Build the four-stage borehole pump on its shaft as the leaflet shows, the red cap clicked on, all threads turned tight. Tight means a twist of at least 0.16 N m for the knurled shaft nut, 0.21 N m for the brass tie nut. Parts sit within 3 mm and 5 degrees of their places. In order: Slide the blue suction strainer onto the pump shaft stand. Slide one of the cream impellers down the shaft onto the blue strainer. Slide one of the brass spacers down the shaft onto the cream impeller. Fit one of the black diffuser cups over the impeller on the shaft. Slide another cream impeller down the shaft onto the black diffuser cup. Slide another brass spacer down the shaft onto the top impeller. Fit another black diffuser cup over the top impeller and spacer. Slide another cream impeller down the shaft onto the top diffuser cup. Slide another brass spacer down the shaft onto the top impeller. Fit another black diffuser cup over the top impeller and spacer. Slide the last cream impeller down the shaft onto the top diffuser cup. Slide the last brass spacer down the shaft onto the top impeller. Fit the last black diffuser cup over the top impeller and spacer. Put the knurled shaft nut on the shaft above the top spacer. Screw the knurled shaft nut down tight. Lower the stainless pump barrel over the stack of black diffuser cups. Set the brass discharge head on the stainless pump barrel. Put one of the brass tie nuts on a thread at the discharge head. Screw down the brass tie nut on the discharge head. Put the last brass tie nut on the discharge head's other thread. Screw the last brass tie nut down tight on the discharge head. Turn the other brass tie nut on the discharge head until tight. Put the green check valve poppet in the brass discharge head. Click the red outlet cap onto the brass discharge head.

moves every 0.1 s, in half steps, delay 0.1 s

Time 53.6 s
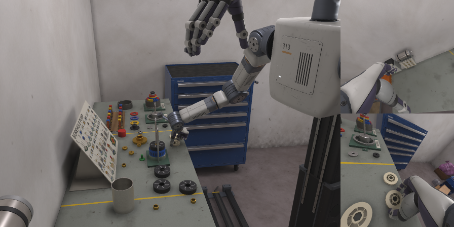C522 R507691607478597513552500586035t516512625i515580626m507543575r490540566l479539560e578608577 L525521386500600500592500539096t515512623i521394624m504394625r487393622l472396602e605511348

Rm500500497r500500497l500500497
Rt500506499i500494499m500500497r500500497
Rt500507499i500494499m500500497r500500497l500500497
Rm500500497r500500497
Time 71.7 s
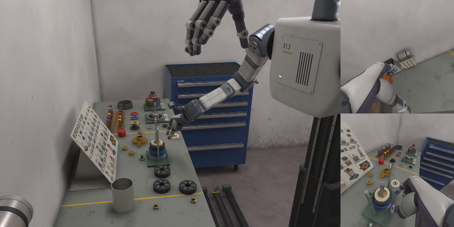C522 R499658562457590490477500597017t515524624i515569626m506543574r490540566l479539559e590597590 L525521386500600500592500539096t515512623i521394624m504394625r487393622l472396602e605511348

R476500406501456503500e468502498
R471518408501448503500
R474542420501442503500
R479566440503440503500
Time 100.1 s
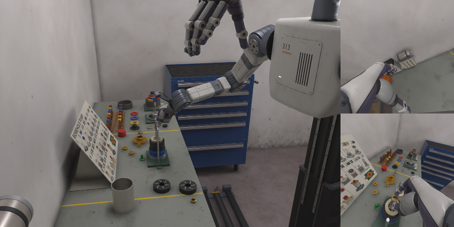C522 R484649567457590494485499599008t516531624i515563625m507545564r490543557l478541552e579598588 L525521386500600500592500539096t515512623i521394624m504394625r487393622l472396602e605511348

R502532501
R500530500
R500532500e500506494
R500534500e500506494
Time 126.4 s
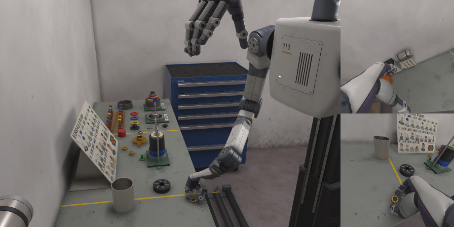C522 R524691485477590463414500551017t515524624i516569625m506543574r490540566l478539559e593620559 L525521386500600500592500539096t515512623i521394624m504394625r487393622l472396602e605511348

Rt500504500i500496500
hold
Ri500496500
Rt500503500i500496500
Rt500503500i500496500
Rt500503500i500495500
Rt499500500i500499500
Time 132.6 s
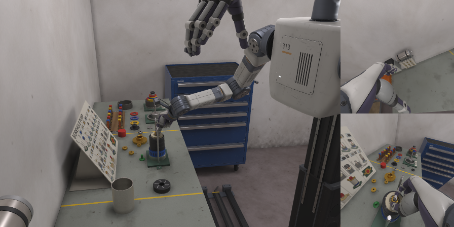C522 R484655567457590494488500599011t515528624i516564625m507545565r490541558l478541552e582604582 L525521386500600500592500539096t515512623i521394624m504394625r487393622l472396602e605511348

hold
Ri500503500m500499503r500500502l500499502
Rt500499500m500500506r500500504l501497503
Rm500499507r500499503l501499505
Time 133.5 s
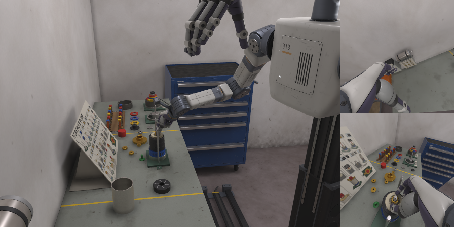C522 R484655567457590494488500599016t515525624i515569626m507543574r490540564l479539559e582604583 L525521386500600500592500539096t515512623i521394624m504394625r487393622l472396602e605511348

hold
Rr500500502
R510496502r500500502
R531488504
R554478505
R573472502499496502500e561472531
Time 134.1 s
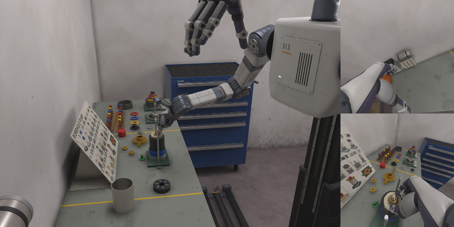C522 R488654568457590494488500599016t515525624i515569626m507543574r490540566l478539559e587603585 L525521386500600500592500539096t515512623i521394624m504394625r487393622l472396602e605511348

R569480485499488502500e557470530
R549498460499478502500e538480518
R518520434499468502500t500488500i500512500e514496503
R495536412499460502500t500476500i500524500e492506494
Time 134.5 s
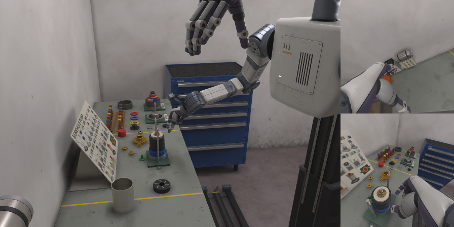C522 R500651563457590490478501597017t515524624i515569626m507543574r490540566l478539559e595599589 L526521386500600500592500539096t515512623i521394624m504394625r487393622l472396602e605511348

R483546400499454502500t500474500i500526500e479514487
R482548397497452503500e475518483
R484548396497452503500e473518482
R483548398497452503500e468518478
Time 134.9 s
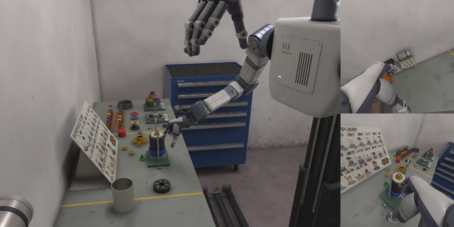C522 R497660542461589476448501586058t515498624i515597626m507543574r490540566l478539559e590602586 L525521386500600500592500539096t515512623i521394624m504394625r487393622l472396602e605511348

R481552399497452503500e464520477
R480556401497450503500
R482562408498450504500
R484568418498450504500
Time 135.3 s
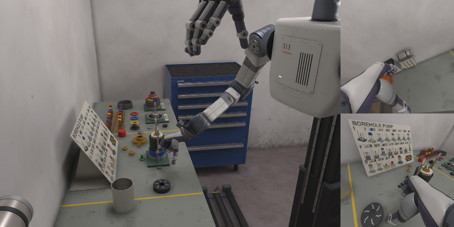C522 R494671521470588462423501563059t515496624i515597626m507543574r490540566l478539559e583607580 L525521386500600500592500539096t515512623i521394624m504394625r487393622l472396602e605511348

R488566441497456501500
R492554467497466501500
R496536490499480502500
R499518497
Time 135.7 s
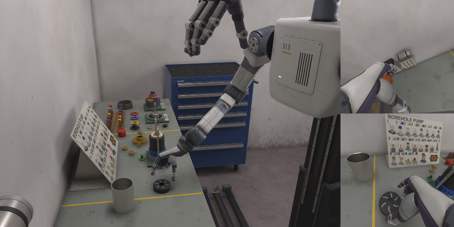C522 R492683510480587454408500540059t515496624i515597626m507543574r490540566l478539559e578609577 L525521386500600500592500539096t515512623i521394624m504394625r487393622l472396602e605511348

hold
hold
hold
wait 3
R499512502
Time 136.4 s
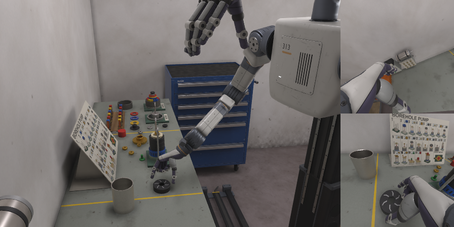C522 R492684510481587454408499538059t515496624i515597626m507543574r490540566l478539559e578609576 L525521386500600500592500539096t515512623i521394624m504394625r487393622l472396602e605511348

R502522501t500505500i500496500e497504492
R502528501e498506488
R500524500e500508489
R500516500t500504500i500498500e502508490
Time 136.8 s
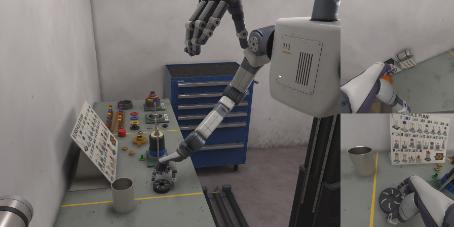C522 R492689510481587454408499538052t515501624i515593626m507543574r490540566l478539559e578610574 L525521386500600500592500539096t515512623i521394624m504394625r487393622l472396602e605511348

R500506500t500508501i500493501m500500498r500500498l501500498e502504496
Rt500499500i500500499m499500501r500499500l501500500
Rt500504500i500498499r500500501
Rt500502500i500501500m500500501r500500501l500500501
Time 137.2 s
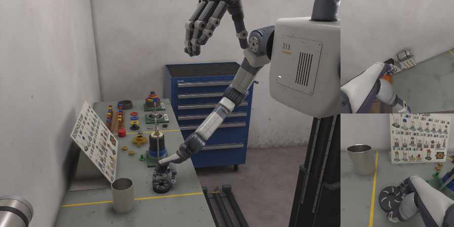C522 R492690510480587454408499538046t515506625i515591625m506543574r490540566l479539559e578611574 L525521386500600500592500539096t515512623i521394624m504394625r487393622l472396602e605511348

Rt500512500i500491501m500500498r500501498l500500499
Rt501518499i501484500m500500497r500500497l500500497
Rt501518499i501482500m500500497r500500497
Rm500500497r500500497l501501497
Rt501518498m500500497r500500497
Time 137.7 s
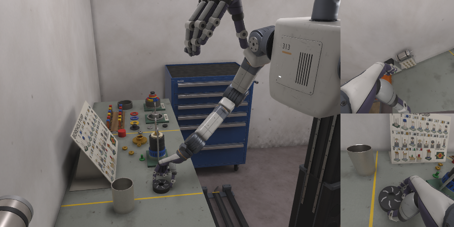C522 R492690511480587454408499538040t515510625i515587626m506544571r490540563l479539556e578611574 L525521386500600500592500539096t515512623i521394624m504394625r487393622l472396602e605511348

Ri501484499m500500497r500500497l501501498
Rm500500497r500500497l500500498
hold
R500492500m500500497r500501497l500500498
R500478500
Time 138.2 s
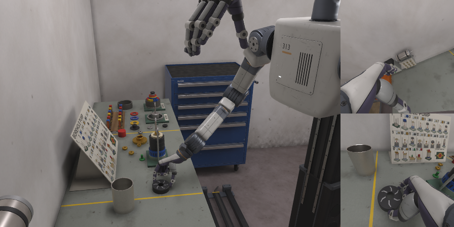C522 R492689510481587454408499538040t515510624i515587626m506544566r490540559l479540553e578610574 L525521386500600500592500539096t515512623i521394624m504394625r487393622l472396602e605511348

R500454500500508500500m500500497l500501498
R500428500498518499500
R501408503500528500500m500501498r500501499l500501499e511490515
R503396510500534500500e512490513
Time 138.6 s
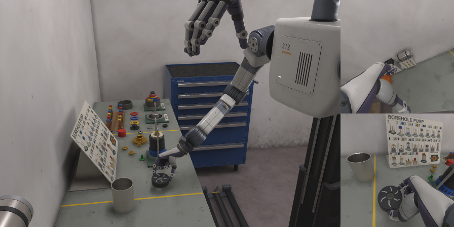C522 R492676511476587456412500548040t515510624i515587626m506544563r490541557l478541551e580608578 L525521386500600500592500539096t515512623i521394624m504394625r487393622l472396602e605511348

R501396524500536500500e511492511
R498400542500538500500r499501499e512490513
R496410557500538500500e508488516
R493416569500538500500e508486518
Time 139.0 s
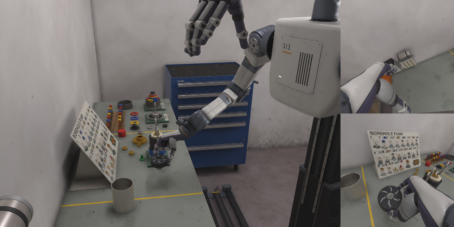C522 R492656519465587464428500569041t515510624i515587626m506545563r490542556l478541551e582606581 L525521386500600500592500539096t515512623i521394624m504394625r487393622l472396602e605511348

R493422575500538500500e505484519
R493426579500538500500e502482520
R492430583500536500500
R492434588500536500500
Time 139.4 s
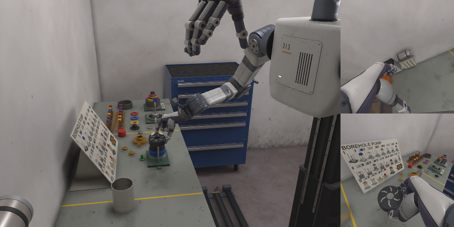C522 R490641535457587474448500585041t515510624i515587626m506545563r490542556l478541551e583602585 L525521386500600500592500539096t515512623i521394624m504394625r487393622l472396602e605511348

R492444592500538500500
R492456594500538500500e503488514
R491476596500538500500e504488512
R490498598502534501500e508492507
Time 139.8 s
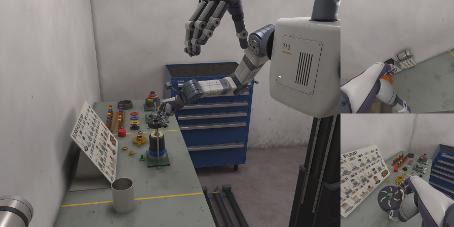C522 R488632554452586485472500596041t515510624i515587626m506545563r490542556l478541551e584600588 L525521386500600500592500539096t515512623i521394624m504394625r487393622l472396602e605511348

R493530581502528501500e514502497
R495558559502520501500e515512491
R498566532500512500500e512516487
R499556513e508514486
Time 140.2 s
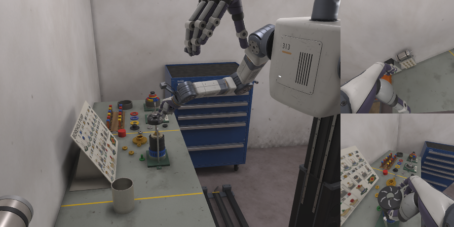C522 R487641567450587493486500599041t515510624i515587626m506545563r490542556l478541551e587601587 L525521386500600500592500539096t515512623i521394624m504394625r487393622l472396602e605511348

R499534502e504508491
R501516498
hold
hold
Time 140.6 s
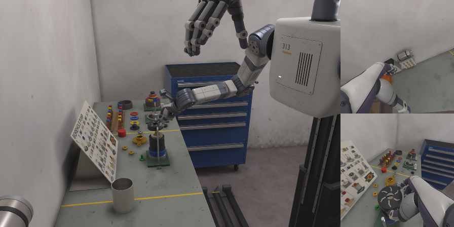C522 R487645568450587493487500599041t515510624i515587626m506545563r490542556l478541551e587602585 L525521386500600500592500539096t515512623i521394624m504394625r487393622l472396602e605511348

hold
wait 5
R504504500500500504500
R509508499501500507500
R512518498501500507500
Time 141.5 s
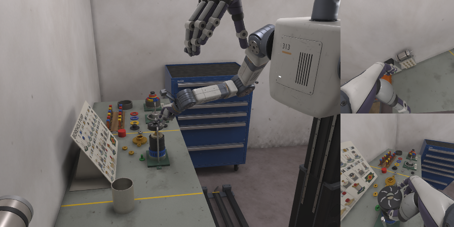C522 R488646568448585494487499599041t515510624i515587626m506545563r490542556l478541551e589603585 L525521386500600500592500539096t515512623i521394624m504394625r487393622l472396602e605511348

R507526499
R503530499
R500530500
R500526500
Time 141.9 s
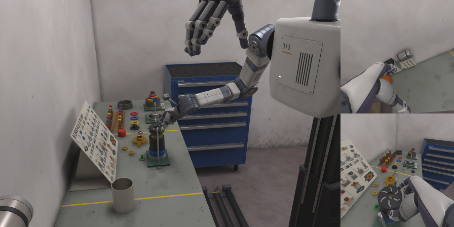C522 R489652567447584494487499599041t515510624i515587626m506545563r490542556l478541551e591604583 L525521386500600500592500539096t515512623i521394624m504394625r487393622l472396602e605511348

R500526500
R500522500e497502497
R500520500t500512499i501488499
R500512500t500504500i500496500
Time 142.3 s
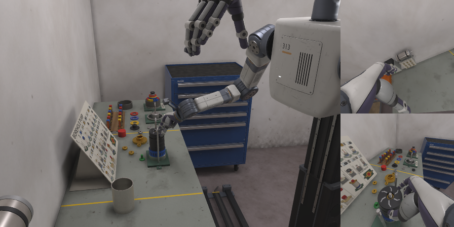C522 R489656567447584494487499599041t515510624i515587626m506545563r490542556l478541551e591605582 L525521386500600500592500539096t515512623i521394624m504394625r487393622l472396602e605511348

Rt500499500i500501500
Rt500497500i500503500
Rt500495500i500505500
hold
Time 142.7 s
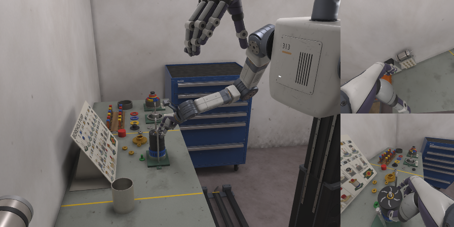C522 R489657567447584494487499599046t515507624i514590626m506545563r490542556l478541551e591605582 L525521386500600500592500539096t515512623i521394624m504394625r487393622l472396602e605511348

Rt500494500i500501500m500499503r500499502l500499501
Rm500499507r500499504l500499503
Rm500499508r501497505l501497504
Ri501500500m500500506r500499506l501499505
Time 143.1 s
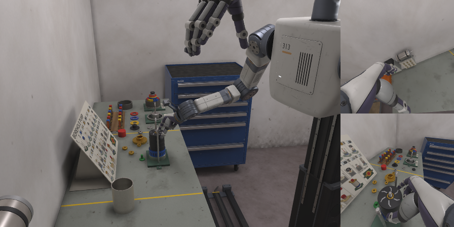C522 R489657567447584494487499599051t515501624i514592626m506543569r490541560l478540554e591605582 L525521386500600500592500539096t515512623i521394624m504394625r487393622l472396602e605511348

Rm500500505
Ri500501500r500501503l500500502
Rr500500502l500500502
Rr500500502
R500488500l501500502
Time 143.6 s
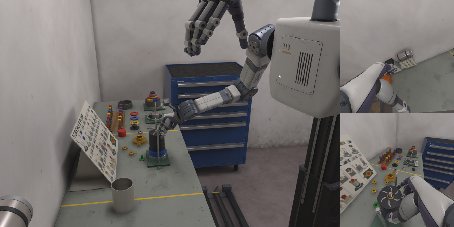C522 R489657567447584494487499599052t515501624i515593626m506543574r490540565l478539558e591605582 L525521386500600500592500539096t515512623i521394624m504394625r487393622l472396602e605511348

R500468500r500500501
R500442500
R500418500e492478525
R500412500e489474526
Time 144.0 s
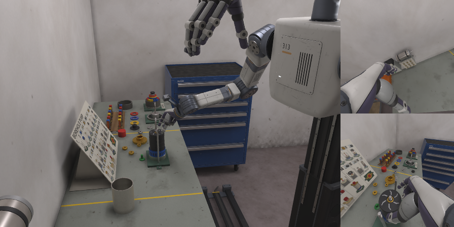C522 R489646567447584494487499599052t515501624i515593626m506543574r490540566l479539559e591603585 L525521386500600500592500539096t515512623i521394624m504394625r487393622l472396602e605511348

R500424500e487480521
R500452500e491488511
R500476500
hold
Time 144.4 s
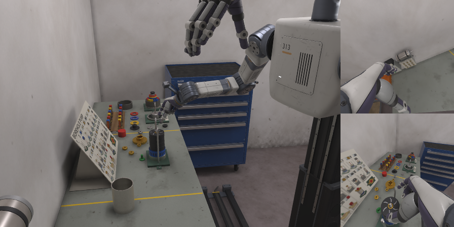C522 R489635567447585494487499599052t515501624i515593626m506543574r490540566l479539559e589600588 L525521386500600500592500539096t515512623i521394624m504394625r487393622l472396602e605511348

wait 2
Ri501501500m500500501
Rt500497500i503504500m500501512
Rt500492500i505506500m499511532
Rt500489499i506511499m499539546
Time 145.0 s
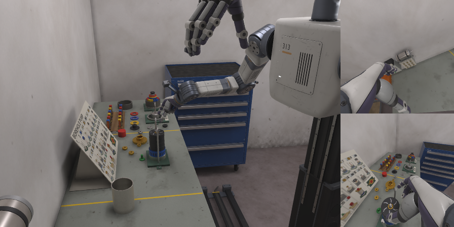C522 R489635567447584494487499599058t515497625i518596626m506544589r490540566l479539559e589600588 L525521386500600500592500539096t515512623i521394624m504394625r487393622l472396602e605511348

Rt500491499i506508499m501559537
Rt500494499i504506499m501551517
Rm501523502
Rm500509499
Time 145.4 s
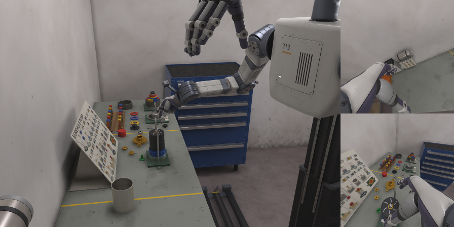C522 R489635567447584494487499599096t515488623i524606624m506603625r490540566l479539559e589600588 L525521386500600500592500539096t515512623i521394624m504394625r487393622l472396602e605511348

hold
R500496500t500501500i500499500m500502500
R500486500
R498482499i500501500
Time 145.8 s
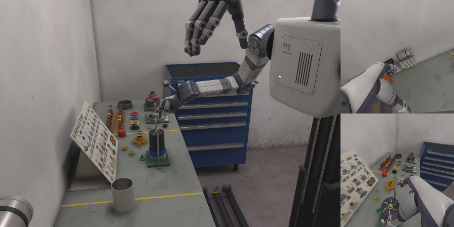C522 R489634567447584494487499599096t515489623i523601626m506605625r490540566l479539559e589600588 L525521386500600500592500539096t515512623i521394624m504394625r487393622l472396602e605511348

hold
hold
hold
B500499500
B498493500
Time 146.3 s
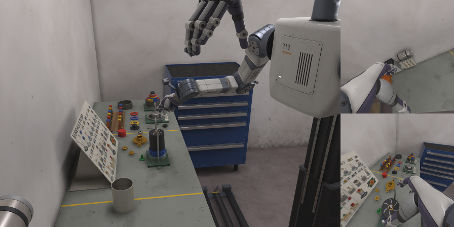C522 R488633567447584494487499599096t515489623i523603625m506605625r490540566l479539559e588600588 L525521386500600500592500539096t515512623i521394624m504394625r487393622l472396602e605511348

B495481500
B491466499
B488454499
R498506514 B485445499
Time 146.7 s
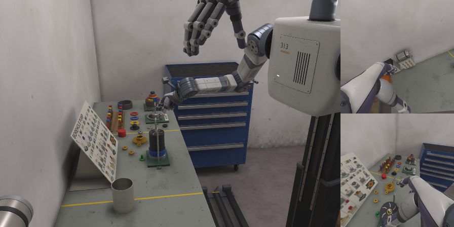C522 R488632576447584495487498599096t515489623i523603625m506605625r490540566l479539559e587600601 L524522393500600501592500539096t515512623i521394624m504394625r487393622l472396602e603511361

B484440499
B484439498
B484441498
B486449499
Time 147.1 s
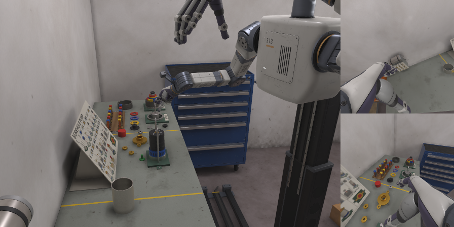C522 R484633604447585494487499599096t515489623i523603625m506605625r490540566l479539559e584600626 L520521422500600500592500538096t515512623i521394624m504394625r487393622l472396602e599511386

B489458499
B493471499
B496485500
hold
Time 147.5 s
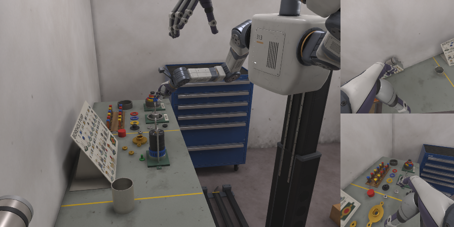C522 R482633622447584494488499599096t515489623i523603625m506605625r490540566l479539559e582600641 L517520440500600500593500538096t515512623i521394624m504394625r487393622l472396602e597511401

hold
R504496491502500501500
R501500498
hold
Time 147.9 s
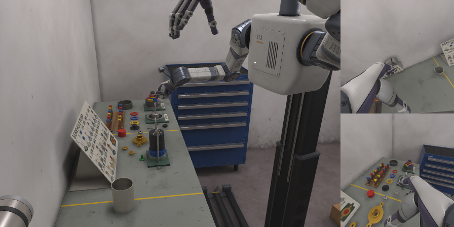C522 R483632619447584495487498599096t515489623i523603625m506605625r490540566l479539559e582600640 L518521437500600501592500538096t515512623i521394624m504394625r487393622l472396602e597511400

hold
hold
hold
hold
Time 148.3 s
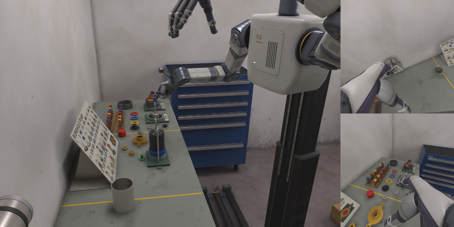C522 R482633621447584494487499599096t515489623i523603625m506605625r490540566l479539559e582600640 L517521439500600500592500538096t515512623i521394624m504394625r487393622l472396602e597511400

hold
R487516510504490495500t500512501i500494500m500493500
R475536520506478490500t500517501i500489500m500488500
R460558529511464485500t500515501i500489500m500488500
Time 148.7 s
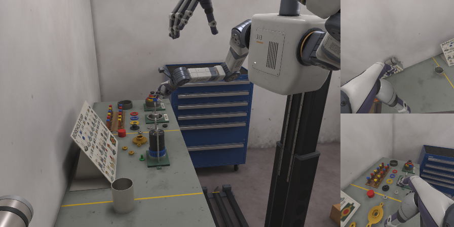C522 R481635621449586494483497599090t515495624i523599626m506601625r490540566l479539559e581598642 L518521438500600500592500538096t515512623i521394624m504394625r487393622l472396602e597511400

R450572533515454480500t500513500i500489500m500488500e469458533
R444582537517448479500t500514500i500488500m500488500e454452533
R439586538520444478500t500514500i500489500m500488500
R441588538518444477500t500505500i500489500m500488500
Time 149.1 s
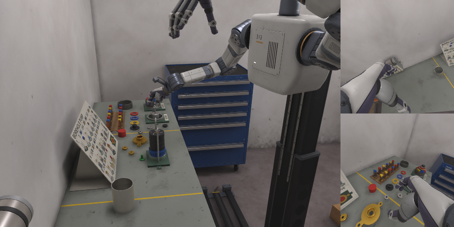C522 R471650627464593489452492587055t515514624i523584626m506585625r490540566l479539559e573590647 L517521438500600500592500538096t515512623i521394624m504394625r487393622l472396602e597511400

R441586538519444475500t500502500i500495500m500490500
R444590537519444475500t500502500i500495500m500495500
R448590533520444478500i500496500m500497500
R454588529517446479500t501500500i500499500
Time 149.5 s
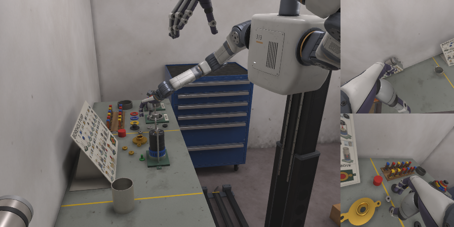C522 R461668635484598491421493561041t515519624i523575626m506574625r490540566l479539559e559588645 L517521438500600500592500538096t515512623i521394624m504394625r487393622l472396602e597511400

R460582523517450481500t501506499i500496499m500495499r500500499l500500499
R472564515512462486500t500503500i500498500m500499500r500499500l499500500
R485544505508474490500t500508499i500495499m500497499r500500498l500500499
R495522502507486494500t499498500i500501500m500502500r500500501l500500501
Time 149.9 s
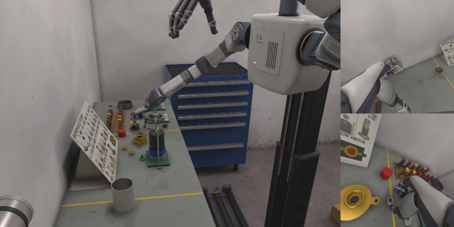C522 R455683639498600498406499534034t515523624i523572625m506571625r490540565l478539559e547590637 L517521438500600500592500538096t515512623i521394624m504394625r487393622l472396602e597511400

hold
R500502500
hold
hold
